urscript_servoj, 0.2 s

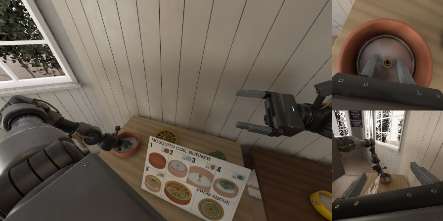R joints 67 27 -38 108 -53 27 -119, 463 9 488, -23 97 -7, 92 24 30, 110. L joints 2 88 -59 123 -3 -46 -71, 336 524 28, 50 19 -85, 35 -94 0, 48. Torso joints 787. Camera 121 48 693, 64 43 -64, 56 -83 0
servoj([1.1658, 0.4675, -0.6644, 1.8882, -0.9306, 0.4794, -2.0768]) # right
rq_move(0) # right
servoj([0.0311, 1.5376, -1.0295, 2.1540, -0.0536, -0.8002, -1.2460]) # left
rq_move(144) # left
set_torso([0.787])

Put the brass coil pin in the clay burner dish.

servoj([1.1651, 0.4685, -0.6637, 1.8891, -0.9304, 0.4800, -2.0768]) # right
servoj([0.0428, 1.5671, -1.0184, 2.1842, -0.0866, -0.7972, -1.2228]) # left
